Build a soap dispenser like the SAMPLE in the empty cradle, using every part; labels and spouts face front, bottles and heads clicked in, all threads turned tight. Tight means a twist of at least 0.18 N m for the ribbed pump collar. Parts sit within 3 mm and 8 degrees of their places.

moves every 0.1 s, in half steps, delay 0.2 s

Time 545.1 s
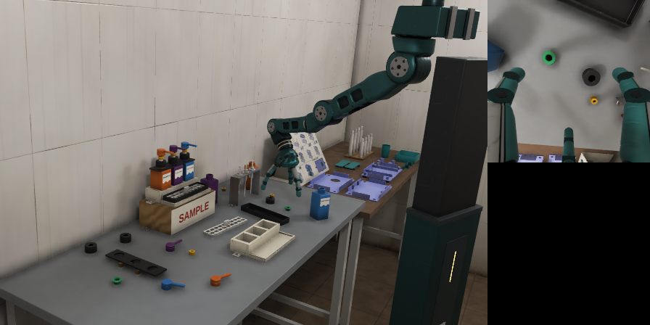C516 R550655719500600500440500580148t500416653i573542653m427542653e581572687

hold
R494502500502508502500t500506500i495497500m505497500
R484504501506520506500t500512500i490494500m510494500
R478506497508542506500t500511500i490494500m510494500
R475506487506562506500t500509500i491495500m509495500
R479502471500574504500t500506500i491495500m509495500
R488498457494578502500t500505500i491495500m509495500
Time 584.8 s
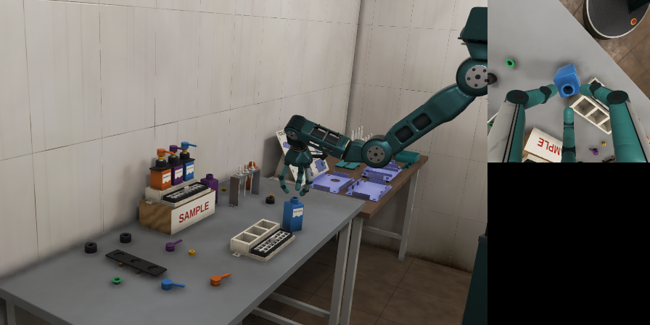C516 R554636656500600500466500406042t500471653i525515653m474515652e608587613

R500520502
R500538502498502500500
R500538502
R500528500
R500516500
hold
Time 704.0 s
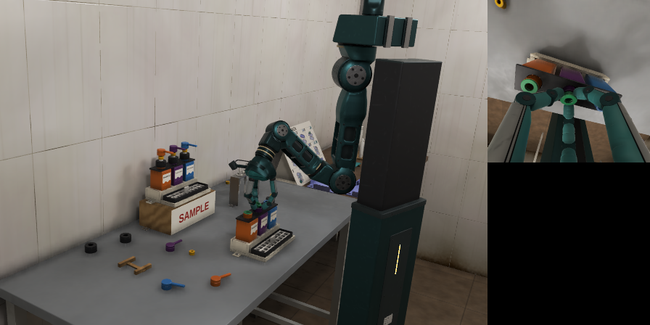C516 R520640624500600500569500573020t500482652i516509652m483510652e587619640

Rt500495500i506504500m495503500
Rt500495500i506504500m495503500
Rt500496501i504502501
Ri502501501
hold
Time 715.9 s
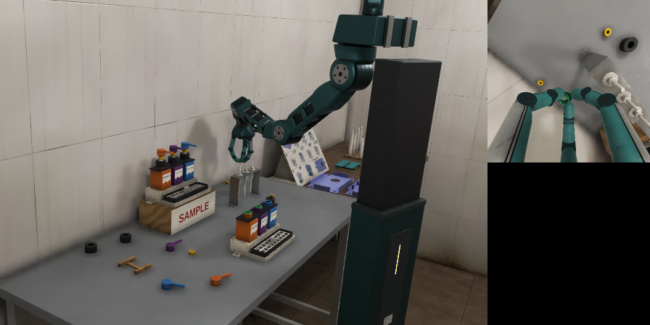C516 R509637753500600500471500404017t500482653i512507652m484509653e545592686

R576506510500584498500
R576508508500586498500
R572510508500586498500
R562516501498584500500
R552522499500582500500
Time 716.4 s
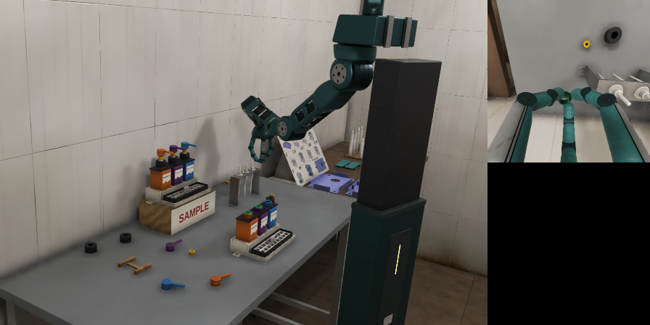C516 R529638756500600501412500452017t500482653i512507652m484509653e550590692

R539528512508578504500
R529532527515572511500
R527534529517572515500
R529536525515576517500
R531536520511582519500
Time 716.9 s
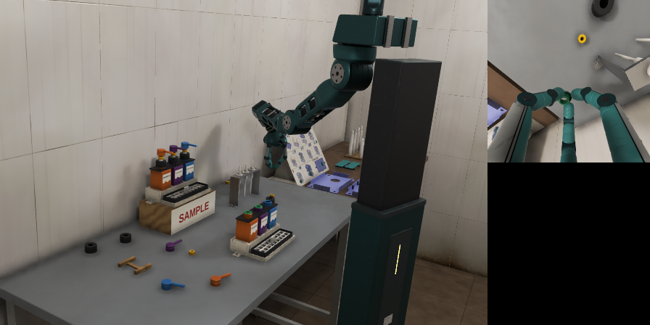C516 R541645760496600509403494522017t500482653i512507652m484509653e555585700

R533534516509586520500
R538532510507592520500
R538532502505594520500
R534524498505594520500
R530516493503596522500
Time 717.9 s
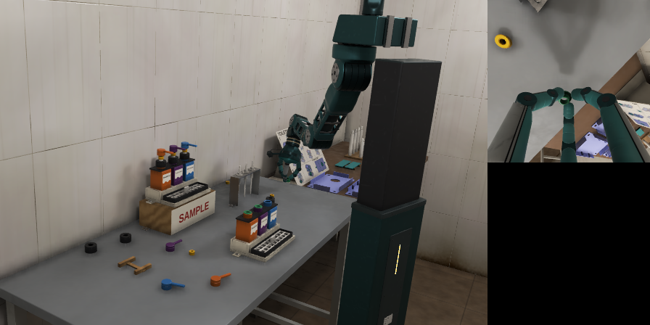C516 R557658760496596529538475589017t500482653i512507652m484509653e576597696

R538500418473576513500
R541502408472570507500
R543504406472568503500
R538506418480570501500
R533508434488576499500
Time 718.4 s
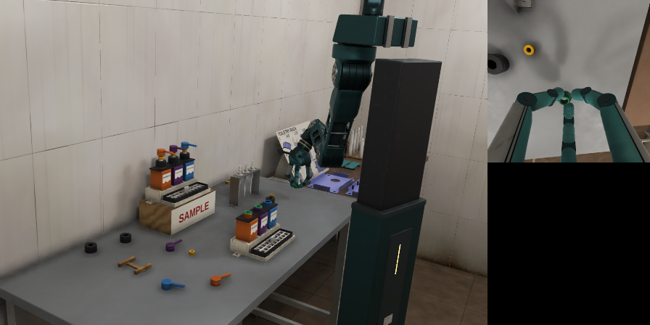C516 R567658738499600508590497544017t500482653i512507652m484509653e585609678

R529508447492580500500
R526508459496582500500
R524512465500580500500
R521518471500570500500
R515522481500548500500
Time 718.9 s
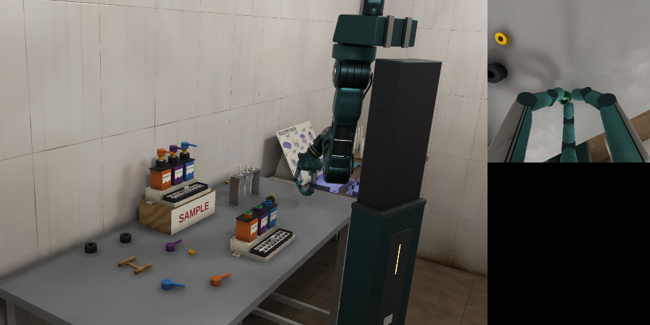C516 R575660723500600500596500473017t500482653i512507652m484509653e587617656

R507522488500526498500
R502514496
hold
R500500500502500500500
hold
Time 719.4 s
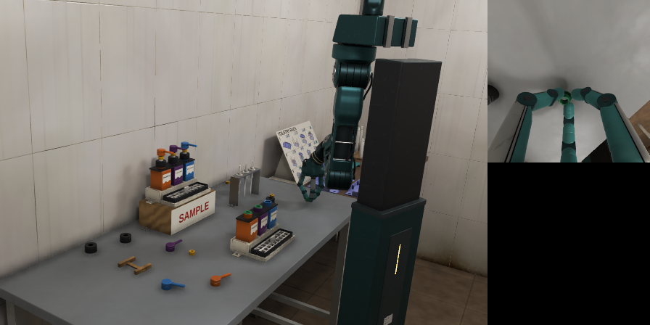C516 R578664719500600500583500445017t500482653i512507652m484509653e587618645

hold
R500512502
R498524502500500496500
R494520500509500478500
R488508495520500461500
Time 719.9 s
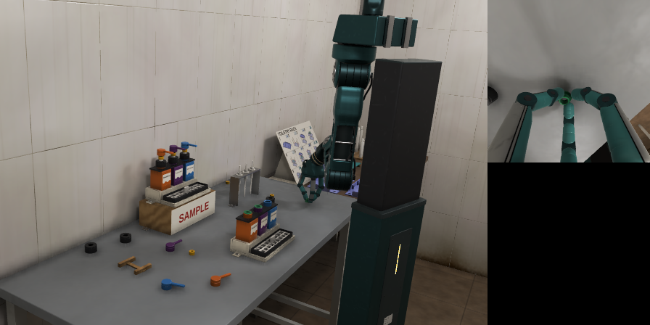C516 R578666719500600500583500445017t500482653i512507652m484509653e587618644

R484498491524498453500
R485494489524500451500
R486494491526500451500
R486498493526500451500
R486500493524500451500
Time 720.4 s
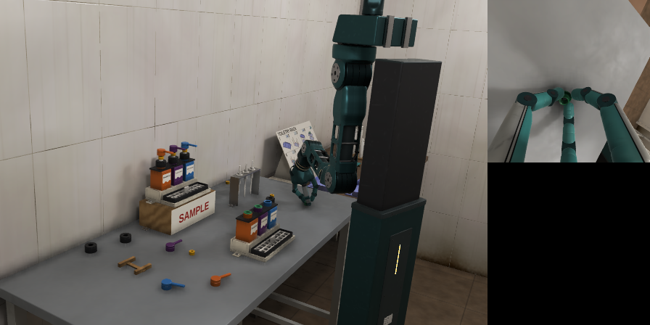C516 R575667718537591518579479443017t500482653i512507652m484509652e587618636

R486500493524500451500
R486506493524500451500
R486510493524498453500
R486508495515498471500
R490504496506500490500
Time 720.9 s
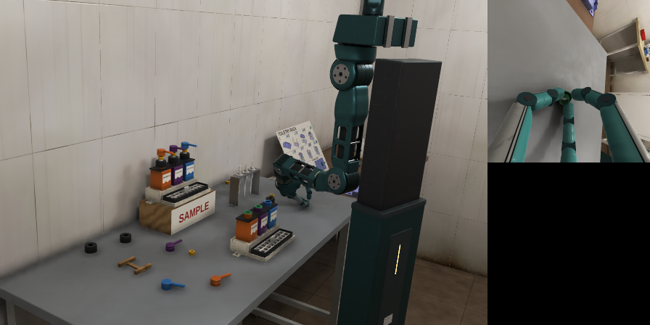C516 R573667717572560535565460436017t500482653i512507652m484509652e589618637

R494504498t500503499m504498499
R494506498
R494504498
R494502496t500502500m502499499
R496502498t500501500m501500500
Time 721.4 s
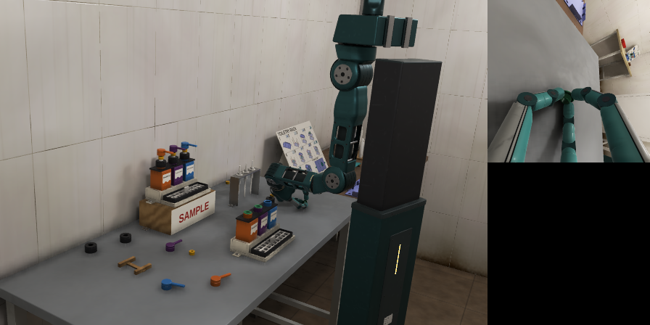C516 R570668716577551539562458434017t500483653i512507652m484509653e586619639

Rt500499500m499500500
Ri501501500m499501500
Rt500498500i502501500m498501500
Rt500497500i502501500m498501500
Rt500496500i503502500m497502500
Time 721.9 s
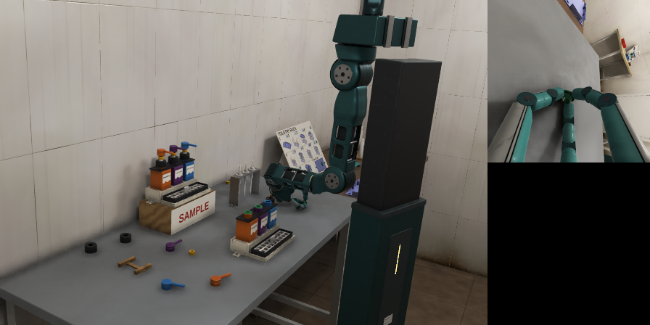C516 R570668715577551539562458434019t500481653i514508652m483510653e586619640

hold
Rt500497500m497502500
Rt500497500
Rt500497500m497502500
Rt500497500
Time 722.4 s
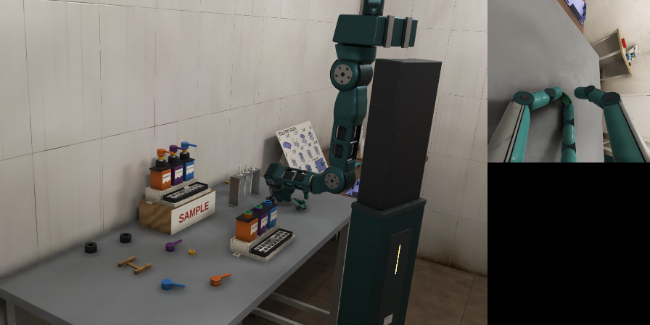C516 R570668715577551539562458434026t500478652i517510652m481511652e586619640

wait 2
Rt500498501
R498500500
R496490498
R496478498498500504500t500498501m498501501
R500468500487500523500t500501500i502501500m500500501
R504462502474502547500m501499500
R506462502469502561500
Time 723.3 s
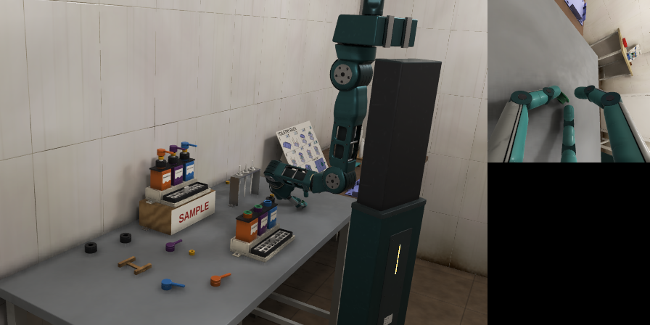C516 R569665715575555538563458435030t500475653i517510652m478512653e586619639

R506468502469500563500t500501500
R508476504469500563500i501501500
R508484506469500561500
R508492506469500563500
R508498506471500559500
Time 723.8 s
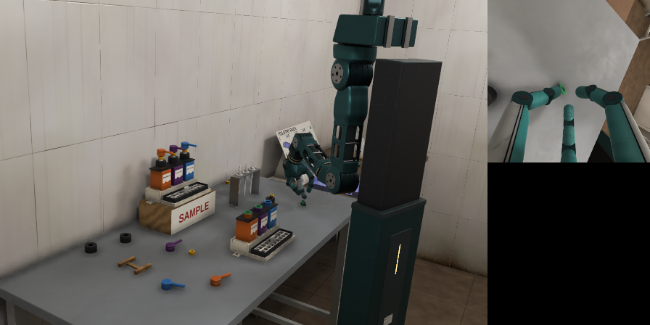C516 R570658715533593516580481443029t500477653i519511652m480512653e588618636

R506498504482500537500
hold
hold
hold
hold
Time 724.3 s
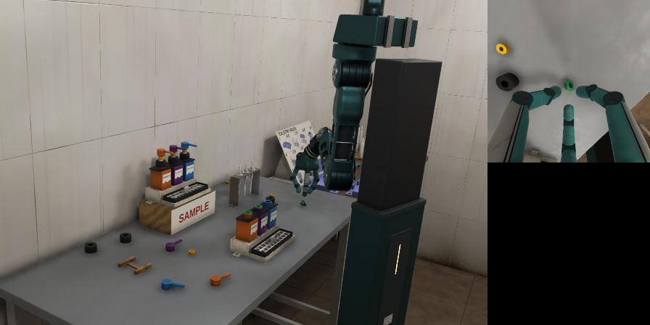C516 R570657716500600500583500445030t500477653i520511652m480512653e586619643

R508504504t500497500i503502500m498501500
R518508509t500493500i506504500m495503500
R520512509
R516514505
R508510502m498501500
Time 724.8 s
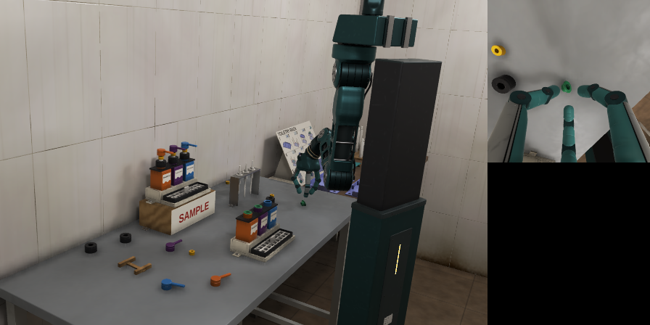C516 R572658717500600500583500445037t500473653i523513652m477513653e586619643

hold
hold
hold
R500506500
R500512500
R500524500
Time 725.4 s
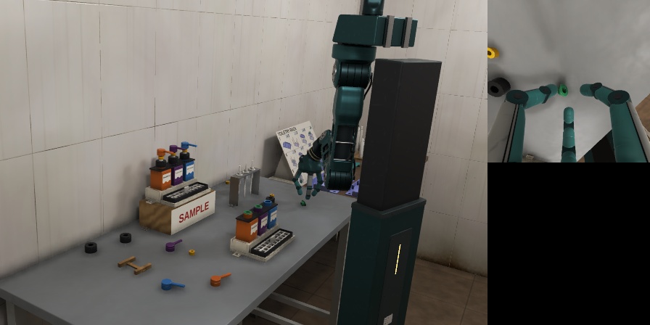C516 R574660717500600500583500445043t500470653i526515652m474515653e586618643

R500534500
R500536500
R500528500
R500516500
hold
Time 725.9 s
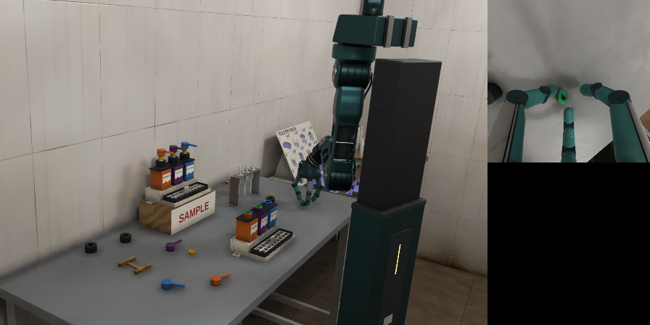C516 R574667717500600500583500445043t500470653i526515652m474515653e586619642

hold
Rt500503500i498499500m503498500
Rt500505500i496498500m505497500
Rt500505500
Rt500505500i496498500m505497500
Rt500504500i496498500
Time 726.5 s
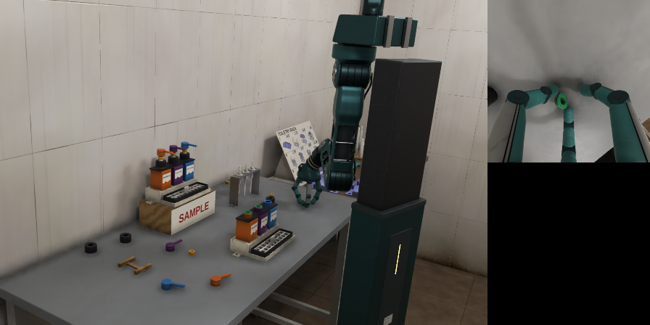C516 R574669717500600500583500445039t500473653i524514652m476514653e586619642

Rt500502499i498499499m502499499
Rt500503499i496498499m505497498
hold
Rt500504499i497498499
hold
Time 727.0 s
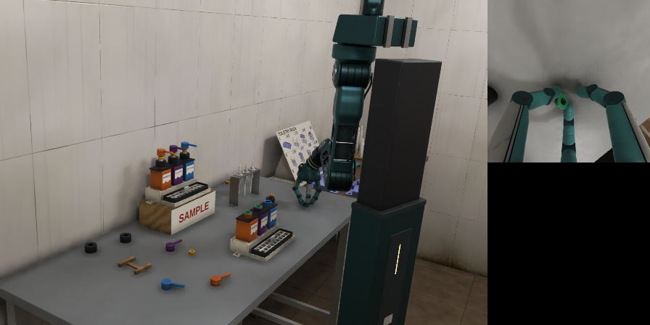C516 R574669717500600500583500445029t500477652i520511652m481511652e586619642

hold
R496496498509500486500
R492492496515500471500
R488492493518500465500
R488494493518500465500
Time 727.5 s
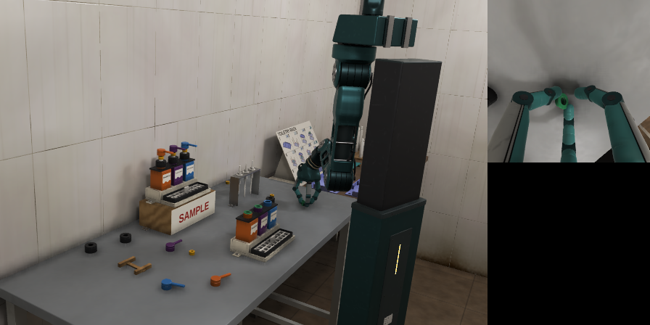C516 R574669717504600502583498445026t500478652i517510651m481511652e586619641

R490498494518500465500
R490498496518500465500
R490498496518500465500
R490500496518500465500
R490502496518500467500
